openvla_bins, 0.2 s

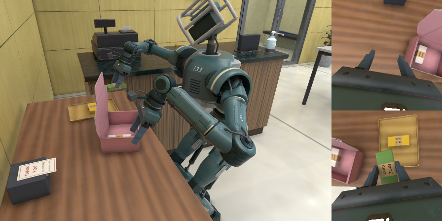R -274 -142 1251, -42 89 16, -55 -40 73, 46. L -108 83 803, -51 80 31, -22 -46 86, 64. Base. Camera 615, 2 -89 -46

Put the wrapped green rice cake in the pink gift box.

128 128 128 128 128 128 104 128 128 128 128 128 128 149 121 153 118
